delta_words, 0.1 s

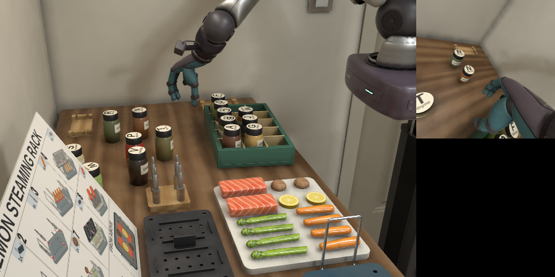R -62 424 1160, 1 100 0, -71 0 71, 56, tips 15 11 124, 24 82 125, 7 82 125, -10 40 66, -22 39 59. Base. Camera 1408, 0 43 90, 100 -1 0

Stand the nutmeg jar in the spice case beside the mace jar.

R left 71 down 9 away 6 tipaway 0 close 1t500499500i500500500r500500501l500500500
